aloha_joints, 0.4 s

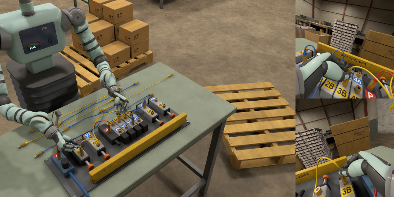R joints 30 16 -14 78 30 -40 85, 637 -139 106, 47 73 -50, 84 -54 1, 0, tips 14 35 105, 15 43 105, 5 37 55. L joints 20 17 -20 96 11 -51 111, 574 129 103, 56 -66 -50, -76 -64 -1, 0, tips 17 -30 105, 14 -43 105, 6 -36 59. Torso joints 351. Base. Camera 1430 -464 1036, -58 52 -63, 66 75 2
[0.354, 0.291, -0.348, 1.679, 0.189, -0.899, 1.938, 0.00, 0.017, -0.030, 0.105, 0.014, -0.043, 0.105, 0.006, -0.036, 0.059, 0.532, 0.286, -0.238, 1.362, 0.516, -0.696, 1.476, 0.00, 0.014, 0.035, 0.105, 0.015, 0.043, 0.105, 0.005, 0.037, 0.055, 0.351, 0.000, 0.000, 0.000]

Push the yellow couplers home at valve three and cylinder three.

[0.356, 0.285, -0.355, 1.637, 0.171, -0.871, 1.933, 0.01, 0.013, -0.040, 0.102, 0.015, -0.035, 0.103, 0.006, -0.036, 0.059, 0.542, 0.283, -0.244, 1.323, 0.516, -0.687, 1.468, 0.00, 0.015, 0.056, 0.096, 0.018, 0.023, 0.096, 0.005, 0.038, 0.053, 0.350, 0.000, 0.000, 0.000]
